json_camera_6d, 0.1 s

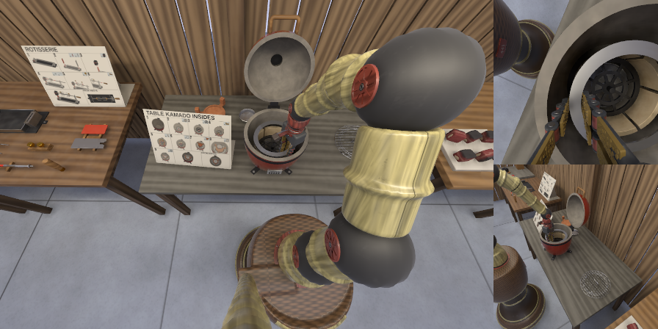R 181 -59 866, 0 45 89, -47 -79 40, 23. Base. Camera 940, 0 -45 -89
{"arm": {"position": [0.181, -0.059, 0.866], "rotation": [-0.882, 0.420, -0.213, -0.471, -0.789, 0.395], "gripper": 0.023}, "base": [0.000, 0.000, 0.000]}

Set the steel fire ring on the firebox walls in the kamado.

{"arm": {"position": [0.181, -0.056, 0.870], "rotation": [-0.882, 0.420, -0.212, -0.471, -0.794, 0.384], "gripper": 0.001}, "base": [0.000, 0.000, 0.000]}
